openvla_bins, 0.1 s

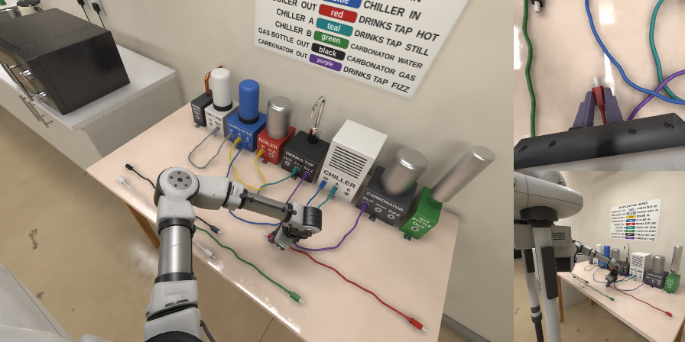R 58 230 873, -40 42 81, 46 -67 58, 18. Base. Camera 829, 3 -65 -76

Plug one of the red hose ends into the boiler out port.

128 122 123 128 129 129 0 128 128 128
